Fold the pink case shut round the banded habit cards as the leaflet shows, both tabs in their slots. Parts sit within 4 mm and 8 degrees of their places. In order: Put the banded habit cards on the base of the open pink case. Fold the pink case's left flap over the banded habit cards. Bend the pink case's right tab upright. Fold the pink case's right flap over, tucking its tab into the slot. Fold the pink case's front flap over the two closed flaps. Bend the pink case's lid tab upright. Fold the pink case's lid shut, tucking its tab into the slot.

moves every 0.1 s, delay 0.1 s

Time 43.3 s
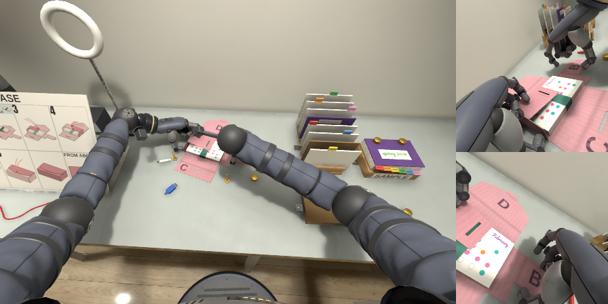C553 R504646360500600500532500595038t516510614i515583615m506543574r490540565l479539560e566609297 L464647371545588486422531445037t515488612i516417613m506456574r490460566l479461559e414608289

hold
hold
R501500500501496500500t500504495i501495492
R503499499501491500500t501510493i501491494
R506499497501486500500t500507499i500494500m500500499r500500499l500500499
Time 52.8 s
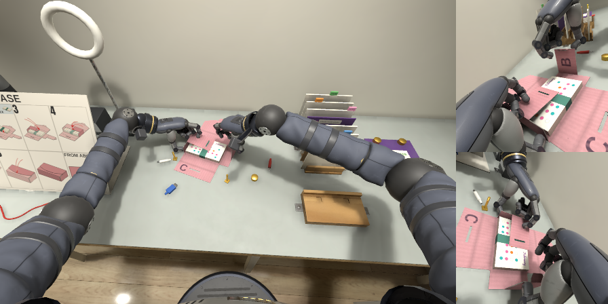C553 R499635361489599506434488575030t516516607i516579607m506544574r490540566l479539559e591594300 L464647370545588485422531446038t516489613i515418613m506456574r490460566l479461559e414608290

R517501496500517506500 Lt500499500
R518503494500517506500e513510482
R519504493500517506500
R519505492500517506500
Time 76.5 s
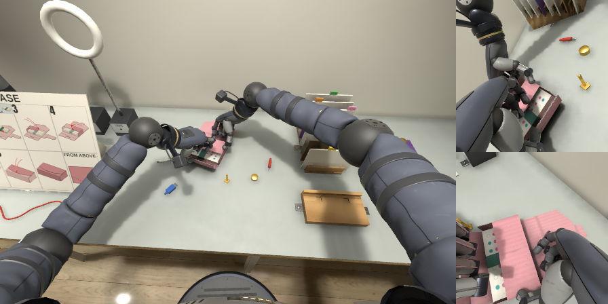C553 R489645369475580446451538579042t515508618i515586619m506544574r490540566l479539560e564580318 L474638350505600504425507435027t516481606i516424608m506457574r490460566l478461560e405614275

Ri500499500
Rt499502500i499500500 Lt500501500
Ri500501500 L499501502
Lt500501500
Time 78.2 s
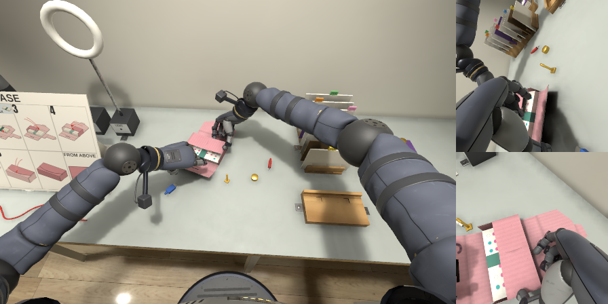C553 R489645369475580445451539578041t515508617i515585619m506544574r490540566l479539560e564580318 L467638339507591541403516480055t515501624i515405626m506457574r490460566l478461560e386607259

L495505490511513503500
Ri500503500 L495506491511513502500
L495507493511514502500
L496508495511514503500
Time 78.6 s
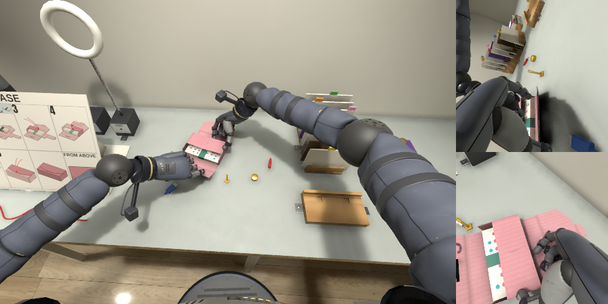C553 R489645369475580445451539578041t515508618i515585618m506544574r490540566l479539560e563580318 L465640335513583554401513503055t515501624i515405626m506457574r490460566l478461560e380603255

Ri499503501 L498508497512513503500
L498511499512513502500e498498496
Ri499504501 L499514501511514502500
R500505499t498501500 L500513505511513503500
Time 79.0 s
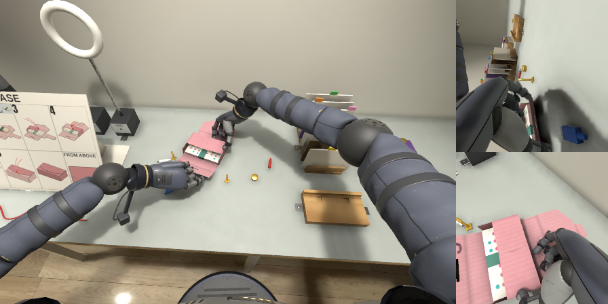C553 R489645369475580445451539578041t515508618i515585619m506544574r490540566l479539560e563580318 L465644334522573564403507524055t515501624i515405626m506457574r490460566l478461560e379601254

L502511508510512503500
L505506514506507501500
L507499520
L507490518
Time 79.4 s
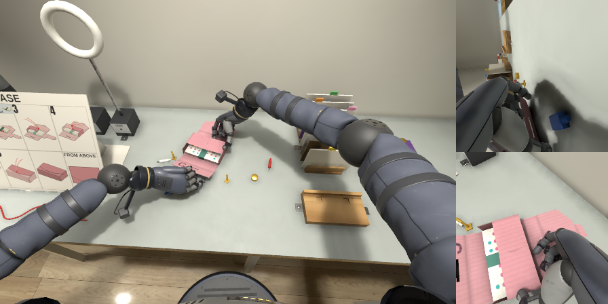C553 R489645369475580445451538578041t515508618i515585619m506544574r490540566l479539560e564580318 L466647339529566569407501538055t515501624i515405626m506457574r490460566l478461560e382604258

L505483514
L505481513
Rt499501500i500505500 L506482516
L507485518t499500500
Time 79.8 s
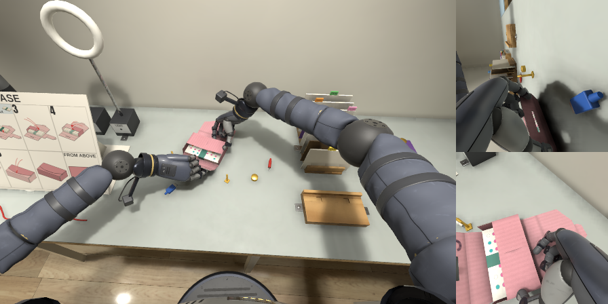C553 R489645369475580445451538578041t515508618i515585619m506544574r490540566l479539560e564580318 L469640345529567569407501538055t516501624i515406626m506457574r490460566l478461560e384603264

L508488519
L507492517
L505495515
L504499512
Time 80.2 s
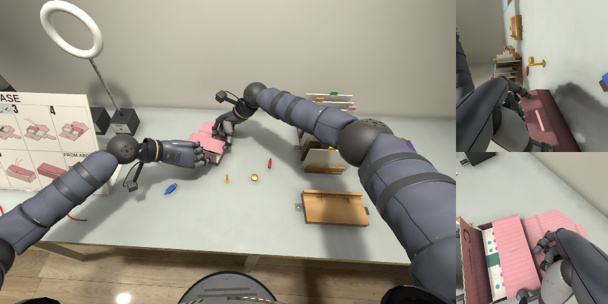C553 R489645369475580445451539578041t515508618i515585618m506544574r490540566l479539560e564580317 L472635352529567569407501537055t516501624i515406626m506457574r490460566l478461560e388604270

L504503510t498500500
L503506508t498499500
L502508506
L501509504
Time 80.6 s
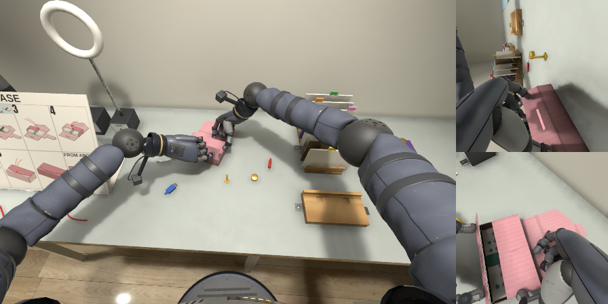C553 R489645369475580445451539578041t515508618i515585618m506544574r490540566l479539560e564580318 L473637356529566569407501537055t514501624i515406626m506457574r490460566l478461560e390605272

Ri499505501 L501509503
L500509502t502499501
L500509501t503499501
Ri499506500 L499508500t504499501
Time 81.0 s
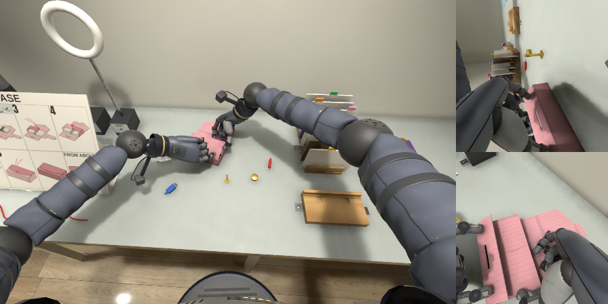C553 R489645369475580445451538578041t515508618i515585619m506544574r490540566l479539560e564580318 L474639357529566569407501537055t512501624i514405625m506457574r490460566l478461560e391606273

Rt499500499 L499507500i501501500
Lt503494501i501507501m500500499r500500499l501500499
Lt503489501i501512501m500500497r500500497l501500497
Rt499500500 Lt503485501i501515501
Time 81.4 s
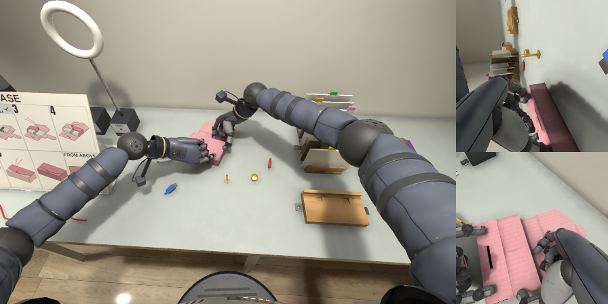C553 R489645369475580446451538579041t515508617i515586618m506544574r490540566l479539560e564580318 L474640357529566569407501537054t512500625i514407626m506456574r490460566l479461559e392606272

Li502512501m500500497r500500497l501500497
R500504500t499498503i499508503 Lt503496500i501503500m500500497r500500497l501499497
R500502500t499499504i499509504 Lt503502500i501498500m500500497r500500497
R500499500t500500501i500501498 Lt503505500i501496500m500500497r500500497l500500498
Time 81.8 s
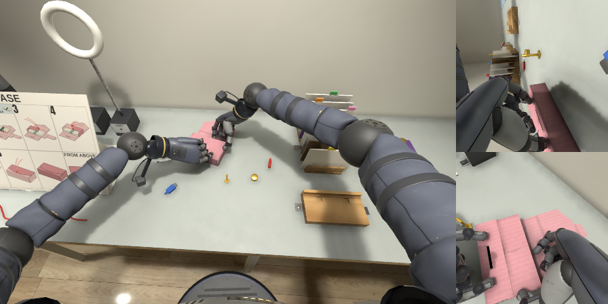C553 R489645370475580446451538579042t514507619i515585620m506544574r490540566l479539560e564580318 L474640357529566570407501537039t512490625i514415626m506456570r490460562l479460555e391606272

R500495500499500499500t501501499i502491487 Lt503506500i501495500m500500497r500499498l499499499
R500492503500502499500i502489487 Lt503506500i501494500m500500499r499499499
R500492507503506496500i501490492e504487504 Lt504506500m500500501r499499501l500500501
R500496511507510492500t501513495i500496501m500500499r500500499l500500499 Lt504505499i502495499m500500503r500500502l501501502
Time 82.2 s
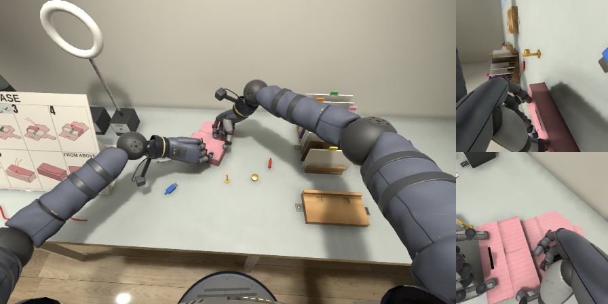C553 R489643370475581447454539580037t515508619i516576609m506544574r490540566l479539560e566577318 L474640357529566569407501537045t511494625i513412626m506456567r490459560l478459554e392606272

R499498517509512490500t500503495i500497499m501500500r499500500l500499500 Lm500500503r500500503l501501503
R499500520509513490500t501508489i500499499m500500501 Lt504504500m500500503
R499500522509513491500t501506494i501498498m500500501l500500501 Li501497500r500500502l500500502
R499500523510513491500t501508501i502491496m500500498r500500498l500501499 Lm500500502
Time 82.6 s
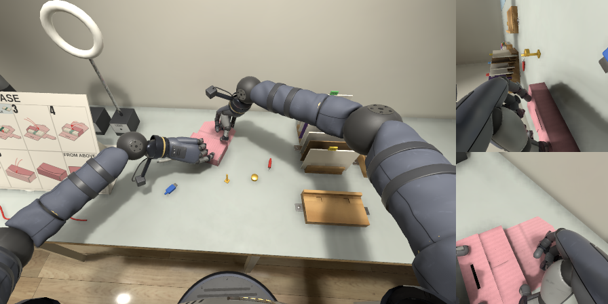C553 R489642378478590462474533591026t516517610i517572608m506544575r490540566l479539560e562571320 L474640357529566569407501537049t512497625i514410625m506457571r490459563l479461557e392606272

R502501524510513490500t500495502i500501500m500500499r501500500l501500500 Lr500500501
R503501523509513490500t500497496i499503501
R505504525509513490500m500500501r500500501l500500501 Lm500500501r500500501l500500501
R506507527510513490500t500501496
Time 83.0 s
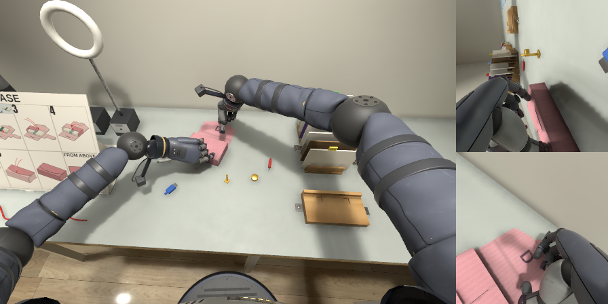C553 R490643388486597478497522598025t516517608i517572607m506544574r490540566l479539560e553569321 L474640357529566569407501537050t512498625i514409625m506457572r490459564l479461558e392606272

R506511525510513490500t500504499
R504514520509512491500t500508499i501493498m500500499r500500499l500500499
R502515512505509493500t500502500i500501500m499500500r501500500l501500500
R501516505502506496500t500502499i500498499m500500499r500500499l501500499e476515491
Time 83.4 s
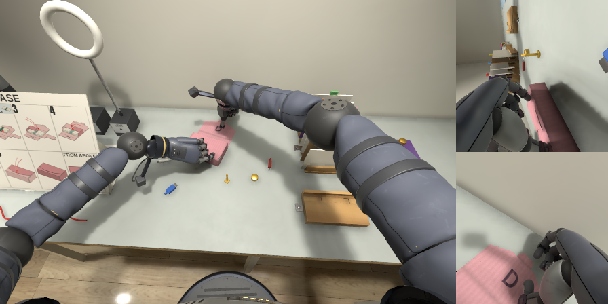C553 R493647399496600493516508598018t516523606i517569607m506544574r490540566l478539559e540572319 L474640357529566569407501537050t511498625i514409625m506457573r490459565l478461559e392606272

R501513501500503498500t500498501i499504501m500500501r500500501l501500500e485514493
R501511499498501499500e489510494
R499505497
R497502495
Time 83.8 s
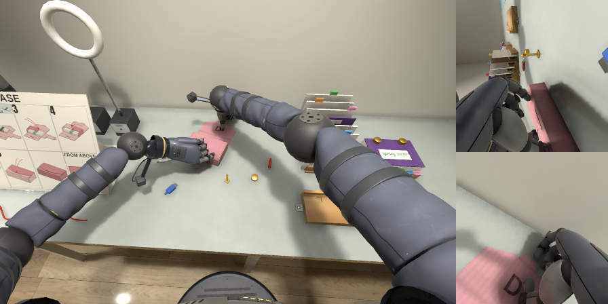C553 R493652399499600492521508597021t516521607i517572607m506544574r490540566l479539559e535576317 L474640357529566569407501537051t511498625i514409625m506457573r490459565l478461559e391606272

R497502495
R498502495500500500500
R498501496503500500500e511506500
R499501497507500499500e515509499
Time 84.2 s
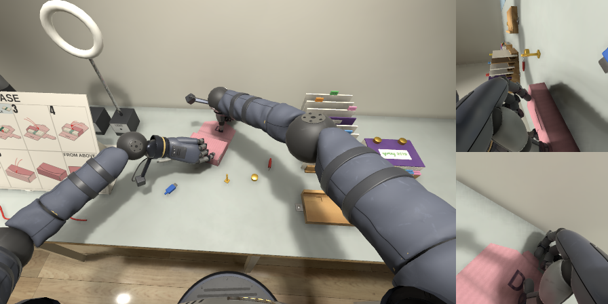C553 R492652397499600493521507598023t516521607i516574608m506544575r490540566l479539559e538577318 L474640357529566569407501537051t511498625i514409625m506457573r490459565l478461559e392606272

R499501498508500498500i500498500
R499500498507500498500i500497500
R499499499507500499500
R499499499507499499500t501500500i501496499
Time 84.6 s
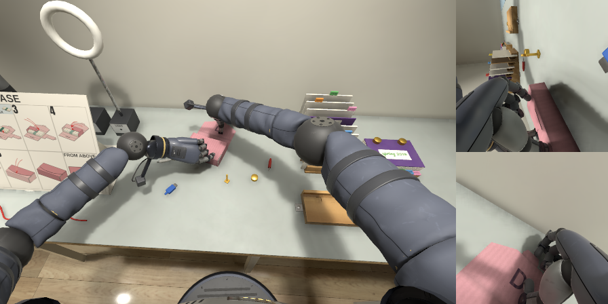C553 R492652397501600504521495598023t516521607i516575609m506544575r490540566l479539559e543579318 L474640357529566569407501537051t511498625i514408625m506457573r490459565l478461559e392606272

R499499498508499498500
R498499497508500498500i501496498
R498499497507500499500i500498499
R499499497505500499500i499501500
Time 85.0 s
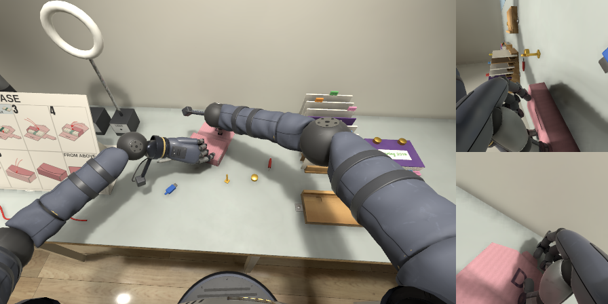C553 R491651396504599516520484597021t517521606i517571607m506544575r490540566l479539559e545580318 L474640357529566569407501537051t511498625i514408625m506457573r490459565l478461559e392606272

R499499495
R497500493
R497501494498500500500i500501500
R498502495497500501500
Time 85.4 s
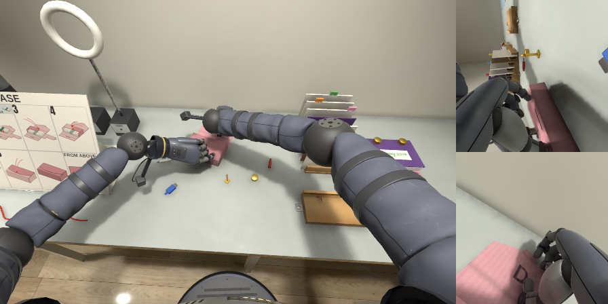C553 R491651394504598519520481596021t517521607i517572607m506544575r490540566l479539559e546580318 L474640357529566569407501537051t511498625i514408625m506457573r490459565l478461559e392606272

R498502497495500501500
R499502497494500501500
R499502498493500502500
R499503499492500502500t499500500
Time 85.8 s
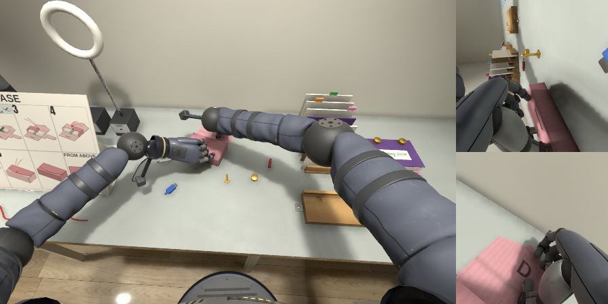C553 R490651392503599511520488597021t517522606i517573607m506544575r490540566l479539559e546580318 L474640357529566569407501537051t511498625i514408625m506457573r490459565l478461559e392606272

R499502499493500501500
R499502499495500501500
Rt500499500
R501500501
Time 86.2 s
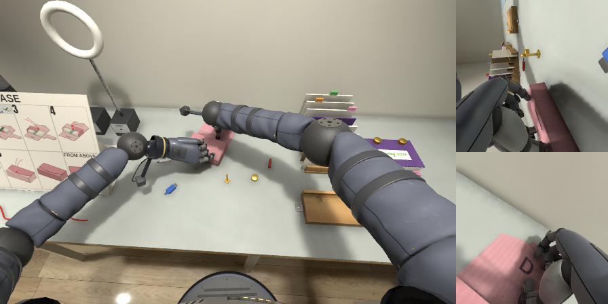C553 R490652391500600502521498598021t516522606i517573607m506544575r490540566l479539559e545579318 L474640357529566569407501537051t511498625i514408625m506457573r490459565l478461559e392606272

R503496501504500499500
R507492502507500498500
R513493502500500500500
R518496502492500502500
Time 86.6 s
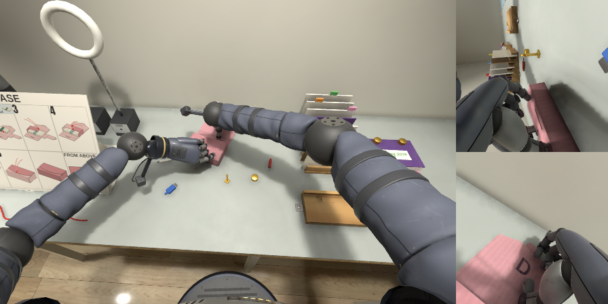C553 R492650392502600508521492598022t516521606i517573607m506544575r490540566l479539559e549579318 L474640357529566569407501537051t512498625i514408625m506457573r490459565l478461559e392606272

R516500504489500502500
R511504505490500502500
R504508504
R501510502
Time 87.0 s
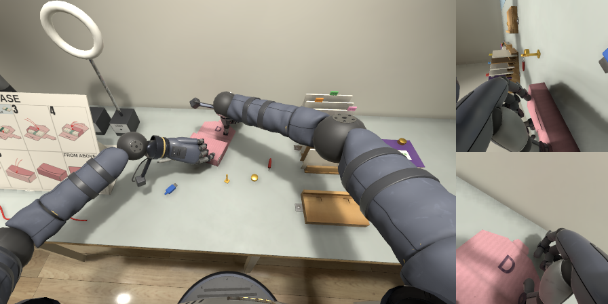C553 R497650393499600493521507598022t516521606i517573607m506544575r490540566l479539559e550578318 L474640357529566569407501537051t512498625i514408625m506457573r490459565l478461559e392606272

R500506500
R501502500
Ri500500501
hold
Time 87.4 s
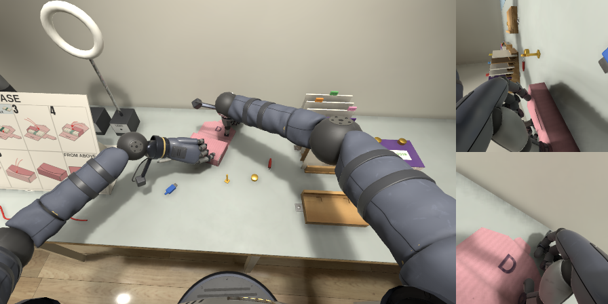C553 R498652393499600494521506598022t516521606i517572607m506544575r490540566l479539559e550579318 L474640357529566569407501537051t512498625i514408625m506457573r490459565l478461559e392606272

R500501501
R498499505503500499500
R495497509506500499500
R491497511
R489499512500500500500
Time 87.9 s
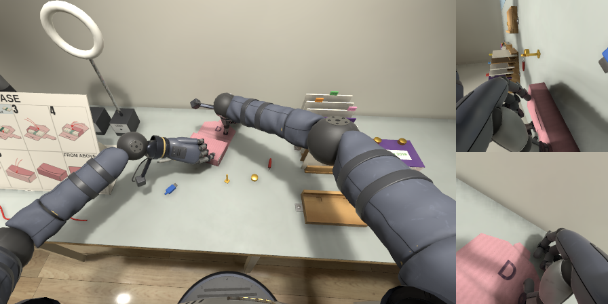C553 R496651396499600499521501598022t516521606i517572608m506544575r490540566l479539559e546579318 L474640357529566569407501537051t512498625i514408625m506457573r490459565l478461559e392606272

R491503510497500500500
R493505506496500501500
R496504500497500501500
R498502497
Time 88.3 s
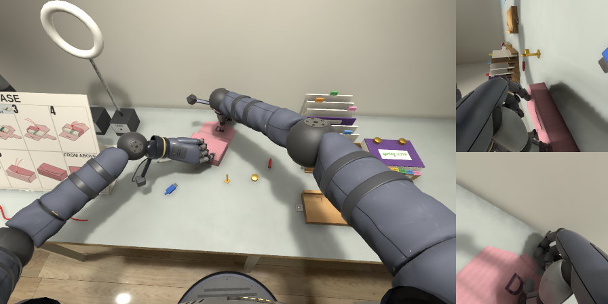C553 R493652399499600494521506598022t516521606i517572607m506544575r490540566l479539559e537579317 L474640357529566570407501537051t512498625i513408625m506457573r490459565l478461559e392606272

R499502496
R499502496
R499502496
R499502497
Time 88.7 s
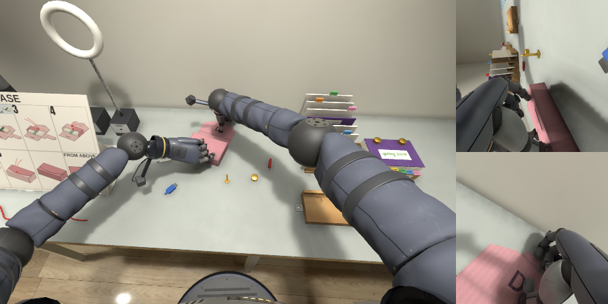C553 R492652397499600495520506598022t516521606i517574608m506544575r490540566l479539559e538579317 L474640357529566569407501537051t512498625i514408625m506457573r490459565l478461559e392606272

R499501497502500499500
R499501497505500498500
R500500498506500498500
R500500498506500499500i500497499
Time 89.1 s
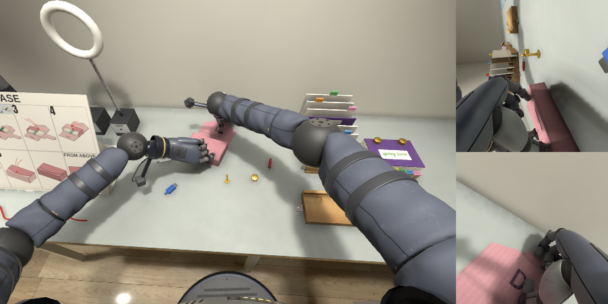C553 R492652397501600500521499598023t516521606i516575608m506544575r490540566l479539559e541579317 L474640357529566569407501537051t511498625i514408625m506457573r490459565l478461559e392606272

Ri500496499
hold
hold
R499500499504500499500i500495498
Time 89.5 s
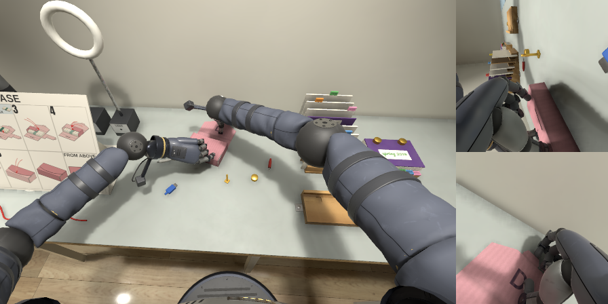C553 R492652397501600504521496598023t516521606i516575608m506544575r490540566l479539559e542580317 L474640357529566569407501538051t511498625i514408625m506457573r490459565l478461559e392606272

R499499498507500498500i501495498
R499499497508500498500t501501500e507499502
R498499497508500499500i501495498
R498499496506499499500
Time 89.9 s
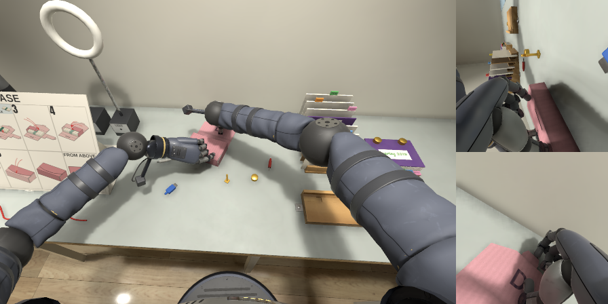C553 R492651397503599515521485597022t517521606i516574608m506544575r490540566l479539559e545579318 L474640357529566569407501538051t511498625i514408625m506457573r490459565l478461559e391606272

R497499495505499499500i501495498
R496500493
R496502492t499500500i500496499
R497502493498500500500i500497500
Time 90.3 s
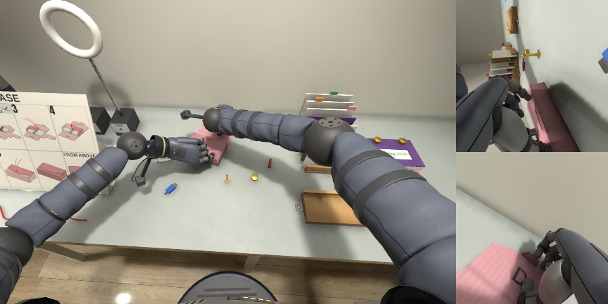C553 R491650395504598519520480596020t517522606i517570606m506544575r490540566l479539559e547580318 L474640357529566569407501538051t511498625i514408625m506457573r490459565l478461559e391606272

R498503495497500501500
R498502496495500501500i500500501
R498502497493500501500
R499502498493500501500
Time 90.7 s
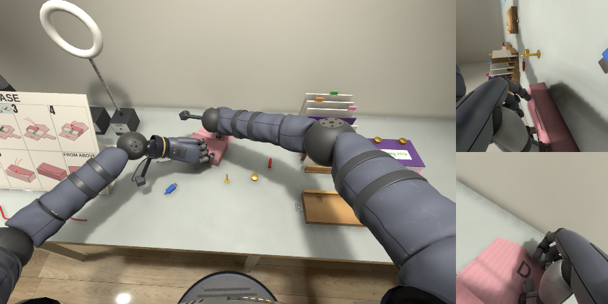C553 R490651392503599512520488597020t516522606i517570607m506544575r490540566l479539559e546580318 L474640357529566569407501538051t511498625i514408625m506457573r490459565l478461559e391606272

R499502499493500502500i499501500
R499502499493500502500
R500502499495500501500i499502500
R500501500497500500500
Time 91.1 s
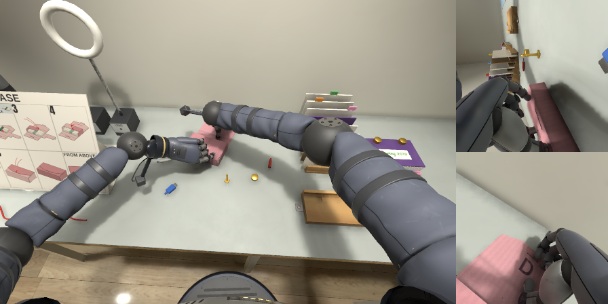C553 R490652391501600503520497598020t516522606i517571607m506544575r490540566l479539559e545579318 L474640357529566569407501537051t511498625i514408625m506457573r490459565l478461559e392606272

R501501501499500500500i499501501
R503497502504500499500
R507494502507500499500i499501501
R513493502501500500500
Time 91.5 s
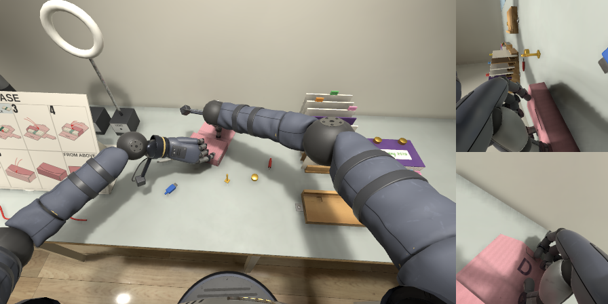C553 R491650392501600507520492598021t516522606i517572608m506544575r490540566l479539559e548579318 L474640357529566569407501537051t511498625i514408625m506457573r490459565l478461559e392606272

R518496502492500501500e513491503
R515500504489500502500
R511504505490500502500i500500499
R505508503494500502500
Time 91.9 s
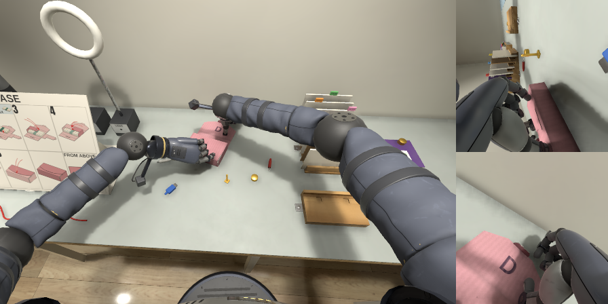C553 R497650393499600495520505598021t516522606i517573608m506544575r490540566l479539559e550577319 L474640357529566569407501538051t512498625i514408625m506457573r490459565l478461559e391606272

R502508502
R500506501
hold
Ri500500501
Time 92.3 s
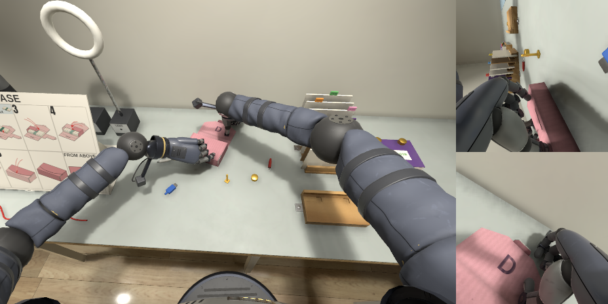C553 R498652393498600493520507598021t516522606i517572607m506544575r490540566l479539559e549578319 L474640357529566569407501538051t512498625i514408625m506457573r490459565l478461559e392606272

R500501500
hold
R499502497i500501501
R498502495501500499500
R498502495
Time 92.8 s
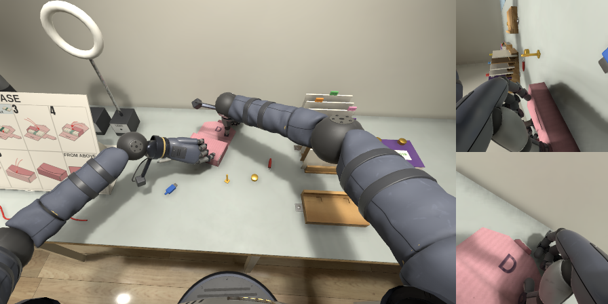C553 R497652392499600494520506598021t516522606i517573607m506544575r490540566l479539559e550578319 L474640357529566569407501537051t512498625i514408625m506457573r490459565l478461559e392606272

R499502495
R499502497
R499502498i499499501
R499500498
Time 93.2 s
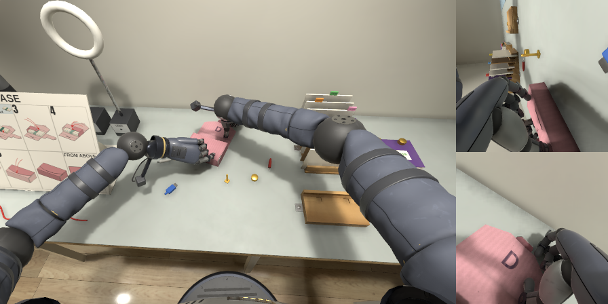C553 R497652391499600495521505598022t516522606i516574608m506544575r490540566l479539559e551578319 L474640357529566569407501538051t512498625i514408625m506457573r490459565l478461559e392606272

R499499498i500498501
R500498499
R500496500i500496500 L499504499499500501500
R499489499
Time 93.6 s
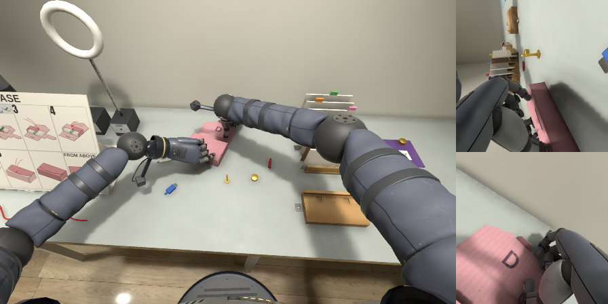C553 R497651391499600494521506598022t516522606i516574609m506544575r490540566l479539559e552578319 L474640357529566569407501538051t512498625i514408625m506457573r490459565l478461559e392606272

R498482496i500496499
R496477492i501495498
R495474489e510485505
R493475485i501494497
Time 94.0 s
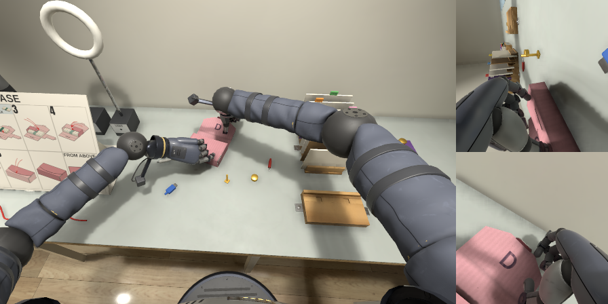C553 R496641388499600495521505598022t516522606i516574609m506544575r490540566l479539559e556573320 L474640357529566569407501538052t512499625i513408625m506457573r490459565l478461559e391606272

R492478483499500500500 L500504500
R491483482
R493485483
R493488484
